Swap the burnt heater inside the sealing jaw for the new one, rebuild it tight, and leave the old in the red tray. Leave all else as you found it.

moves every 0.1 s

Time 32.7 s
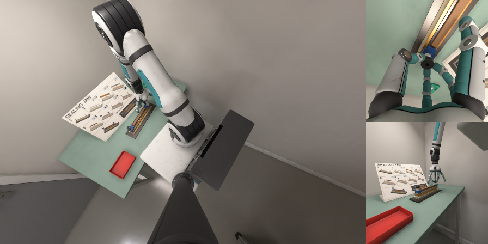C568 R427702375500600501429499570024t500480645i592470644m512518646r489516646l410471645e458548341

R502499498499447499500
R502499498500447499500
R502499498500447500500
R502499498500447500500t500506497m498491496r506494496
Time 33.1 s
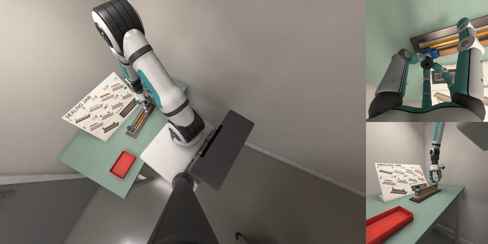C568 R427702375500600500400500500024t500480646i590471645m511518646r488515646l411471645e458548341

R502499498500447500500
R502499498500447500500
R503499498500447500500
R503499499500447500500
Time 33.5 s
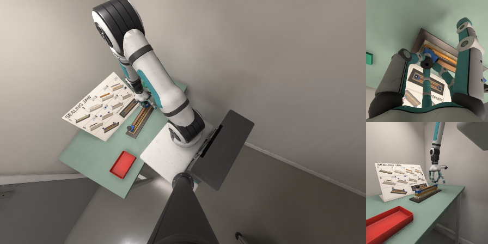C568 R427702375499600500429500429024t500480646i590471646m511517645r488515646l411471645e458548341

R503499499500447499500i501500499r507495496
R502499499500447499500
R502499499500447500500
R503499499500447500500i499500500m497494497r507496497
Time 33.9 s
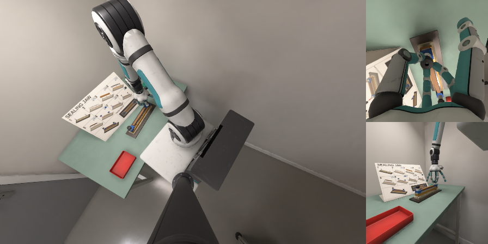C568 R427702375500600500500500400024t500479646i590471645m512516645r489515646l411471645e458548341

R503499500500447500500
R502499500499461500500
R502499500500482500500
hold
